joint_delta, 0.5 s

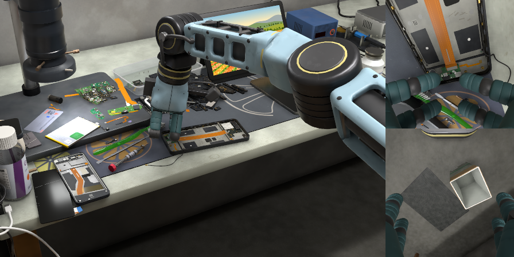R joints 91 18 -84 100 92 -96 -8, 411 3 60, 0 0 -100, 0 100 0, 112, tips 19 -66 131, 19 66 131, -19 66 131, -19 -66 131. L joints 96 32 109 32 -119 -75 -42, 448 697 12, -4 17 -98, -95 -31 -1, 18, tips 18 17 109, 19 -17 109, -19 -17 109, -19 17 109. Torso joints 505. Camera -311 407 555, 81 24 -54, 29 -96 1

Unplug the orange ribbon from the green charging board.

L494501503498503503497501t500500500i500500500m500500499r500499499
